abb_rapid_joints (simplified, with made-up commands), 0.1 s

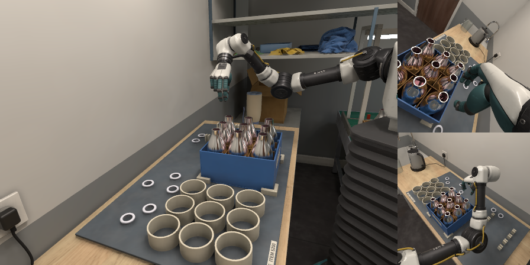R joints 46 59 89 88 -102 -32, 475 -456 1190, 6 7 -100, 70 71 9, 43, tips 15 18 125, 24 76 126, 6 76 126, -10 40 66, -22 39 59. Torso joints 405. Base. Camera 976 368 1409, -39 -85 -36, -90 43 -5
MoveAbsJ [45.8,58.7,89.0,88.1,-101.6,-31.7], v10, fine, tool0;
g_MoveTo 43.4;
Set_thumb [14.8,17.6,124.7];
Set_index [24.1,75.8,125.6];
Set_middle [6.3,76.3,125.9];
Set_ring [-9.9,40.3,65.8];
Set_little [-21.8,39.1,59.2];
Set_torso [405.4];
Set_base [0.0,0.0,0.0];

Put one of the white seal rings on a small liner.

MoveAbsJ [45.8,58.7,89.0,88.0,-101.6,-31.6], v50, fine, tool0;
g_MoveTo 43.5;
Set_thumb [14.7,17.7,124.8];
Set_index [24.1,76.2,125.6];
Set_middle [6.3,76.9,125.9];
Set_ring [-10.0,40.1,65.3];
Set_little [-21.5,39.1,59.3];
Set_base [-6.3,-18.3,1.2];
